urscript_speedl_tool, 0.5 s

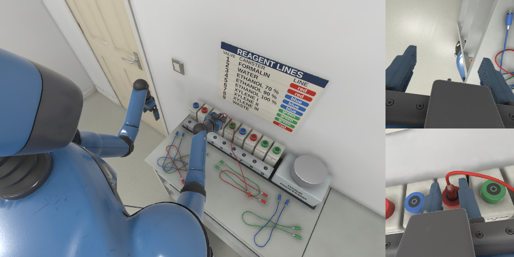R 112 880 681, 56 46 69, 78 0 -63, 27. L -307 903 745, 0 100 0, 78 0 -62, 94. Base. Camera 1065, -5 82 57, 100 6 0

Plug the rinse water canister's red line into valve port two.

speedl(in_tool([-0.007, 0.000, -0.022, 0.00, -0.01, 0.00]), a=5) # right
rq_move(164) # right
speedl(in_tool([0.000, 0.000, 0.000, 0.00, 0.00, 0.00]), a=5) # left
rq_move(0) # left
set_base([0.000, 0.000, 0.000])
